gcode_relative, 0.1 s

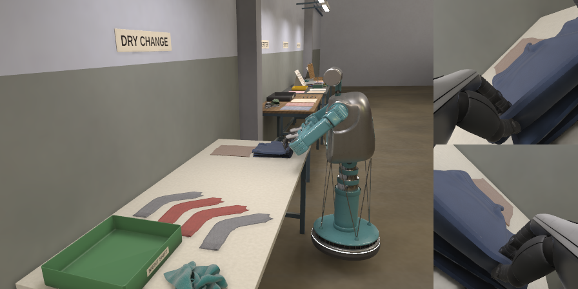R 411 -98 866, 28 0 -96, 96 1 28, 4, tips 14 32 125, 21 50 125, 2 51 126. L 408 86 866, 28 0 -96, -96 0 -28, 4, tips 15 -33 125, 21 -51 126, 3 -52 126. Base. Camera 28 2384 1539, 36 -90 -26, -93 -36 -5

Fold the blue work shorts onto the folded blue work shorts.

T1 G91 G1 X0.1 Y0.1 Z0.4 A-0.1 B0.3 C0.0 S29.0
T1 M100 (thumb) -1.2 -15.0 2.0
T1 M100 (index) -0.5 13.4 0.1
T1 M100 (middle) -0.5 10.6 1.0
T2 G91 G1 X-0.1 Y-0.1 Z0.6 A0.0 B0.5 C0.0 S26.2
T2 M100 (thumb) 0.0 14.9 1.0
T2 M100 (index) 0.0 -11.6 0.2
T2 M100 (middle) 0.1 -6.8 0.2
